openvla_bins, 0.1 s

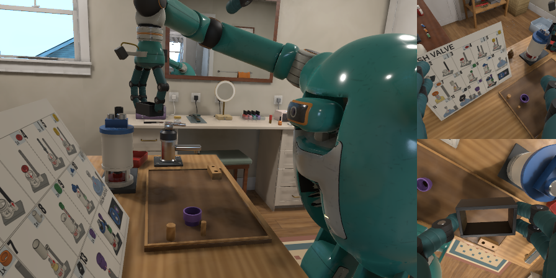R -145 -86 717, -5 97 23, -68 -20 70, 60, tips 0 -38 145, 12 39 146, -12 39 146. L 8 -174 333, -79 43 43, 40 -15 90, 126, tips 0 75 145, 12 -74 147, -12 -74 147. Base. Camera 333, 5 -97 -23

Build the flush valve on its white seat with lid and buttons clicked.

122 124 130 128 114 125 92 128 128 128 128 128 128 128 128 128 128 128 128 128 128 128 255 128 128 128 128 128 128 128 128 128 128 128 128
